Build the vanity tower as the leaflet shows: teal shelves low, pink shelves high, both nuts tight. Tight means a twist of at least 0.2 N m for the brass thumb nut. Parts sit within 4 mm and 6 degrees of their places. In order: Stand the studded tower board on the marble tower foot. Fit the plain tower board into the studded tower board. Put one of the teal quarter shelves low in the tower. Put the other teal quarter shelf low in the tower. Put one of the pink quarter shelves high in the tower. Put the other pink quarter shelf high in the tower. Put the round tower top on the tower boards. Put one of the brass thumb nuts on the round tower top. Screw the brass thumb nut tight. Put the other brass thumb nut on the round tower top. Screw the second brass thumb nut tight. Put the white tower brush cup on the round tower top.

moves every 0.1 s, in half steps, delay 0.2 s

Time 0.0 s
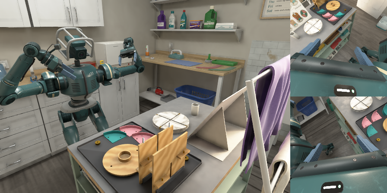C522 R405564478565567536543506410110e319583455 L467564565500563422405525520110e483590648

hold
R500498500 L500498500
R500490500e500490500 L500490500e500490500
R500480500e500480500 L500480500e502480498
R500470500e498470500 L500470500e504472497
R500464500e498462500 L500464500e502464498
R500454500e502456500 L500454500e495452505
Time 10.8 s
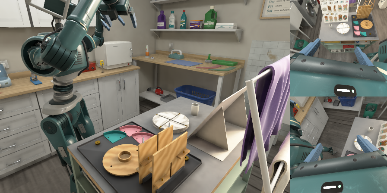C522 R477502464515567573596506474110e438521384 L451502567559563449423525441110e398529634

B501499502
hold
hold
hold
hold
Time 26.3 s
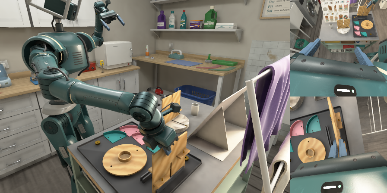C522 R520600367532590531571499429006e433543378 L451502567559563450424525441110e398529633

R500490500
R500478500
R500456500
R500440502
R503428514500506500500
R504428528500512500500
R504428550498522502500
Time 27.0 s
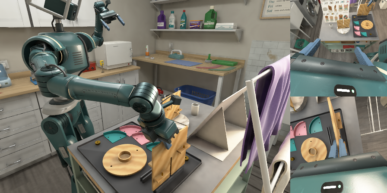C522 R520590367532590530570499429006e431539376 L451502567559563450424525441110e398529633

R508430568496530503500
R511430582496534501500
R509430586498536500500
R510428588498538500500e507468507
R509430586498538498500
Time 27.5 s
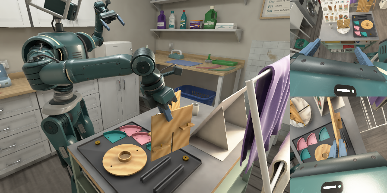C522 R522572383537591519551497414006e427532374 L451502567559563450424525441110e398529633

R511428585499538496500
R509430586499538496500
R512428587499538494500
R512432587501538494500
R510442590501536494500
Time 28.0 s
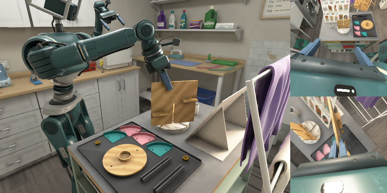C522 R525553406542591502519494402006e435524379 L451502567559563450424525441110e397528633

R509456592501536496500
R510478598502536498500
R511496604504536499500
R510508608504536501500
R510512610504536501500
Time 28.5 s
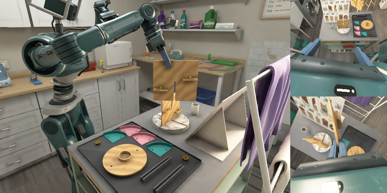C522 R527542430544589488485494401006e448516394 L451502567559563450424525441110e397528633

R508514611504536499500e547484590
R508516611504536497500
R510514608504536497500
R509516604502534498500
R508518588502530498500
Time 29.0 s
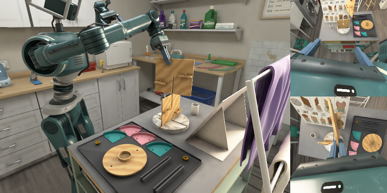C522 R530545459539589477454497411006e461513419 L451502567559563450424525440110e398529633

R506522568501522496500
R503522536500512498500
R501516514500504498500
R500508502
R498502500500500500500
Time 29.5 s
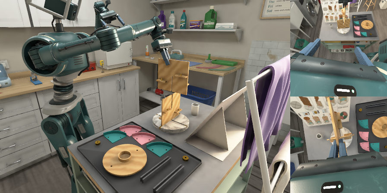C522 R532551477535589470437498423006e465515436 L451502567559563450424525440110e398529633

hold
hold
R502500500
R504504499
R504510497500502500500
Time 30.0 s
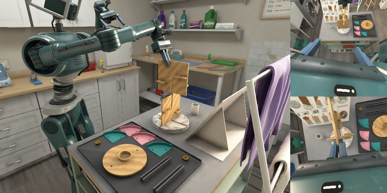C522 R532552477535589470436499423006e465515436 L451502567559563450424525441110e398529633

R504516497
R504522497
R502528498
R500540500
R500552500
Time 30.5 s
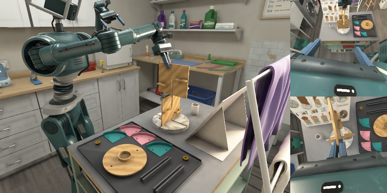C522 R532557476534589470436499423006e465518436 L451502567559563450424525441110e398529633

R500560500
R500558500
R500548500
R500534500
R500516500
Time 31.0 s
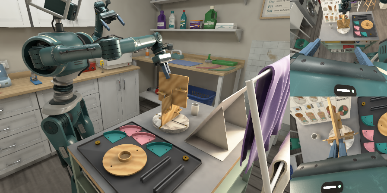C522 R533571476534589470436499423006e466525434 L451502567559563450424525441110e398529633

hold
hold
R498502500
R500504500
R500508500
R500510500
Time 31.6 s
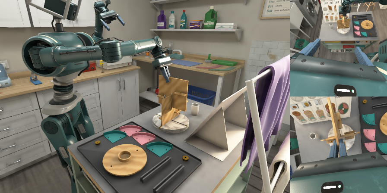C522 R532574476534589470436499423006e466526434 L451502567559563450424525441110e398529633

R498516500
R500518500
R500516500
R500510500
hold
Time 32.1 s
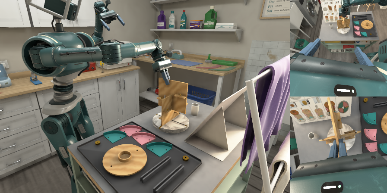C522 R532578476534589470436499423006e466528434 L451502567559563450424525441110e398529633

R500500500
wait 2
R500510500
R500520500
R498534502498500498500
R498544502497500496500
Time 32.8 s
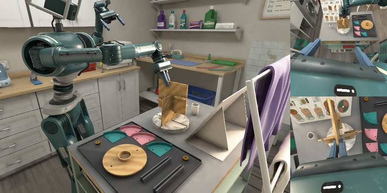C522 R532581476534589470436499423006e466530434 L451502567559563450424525441110e398529633

R498550502497500496500
R500548500
R502540500497500496500
R502528500
R498518502
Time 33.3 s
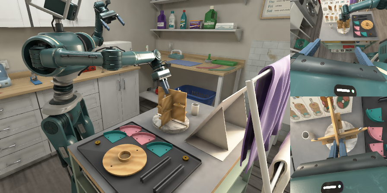C522 R532592477536588469436499423006e467535434 L451502567559563450424525441110e398529633

R498510502
R497506505
R496506503500500502500
R500510500
R504512497503500504500
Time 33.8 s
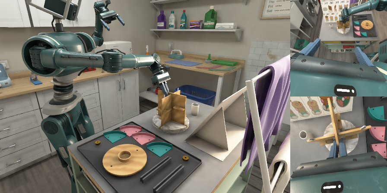C522 R532595477537587468436499423006e467537435 L451502567559563450424525441110e398529633

R504510497503500505500
R504508497503500504500
hold
R500506500
hold
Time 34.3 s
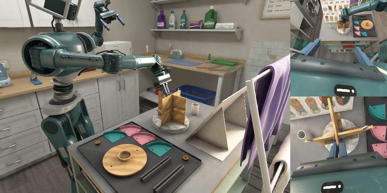C522 R532597476535589470436499423006e466538435 L451502567559563450424525441110e398529633

hold
R500508500500500502528
hold
hold
hold
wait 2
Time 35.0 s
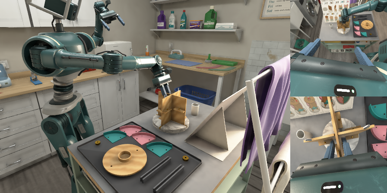C522 R532598477534589470436498423034e466538435 L451502567559563450424525441110e398529633

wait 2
R496490503
R493478506
R486462513
R479452517
R477446509497490505500
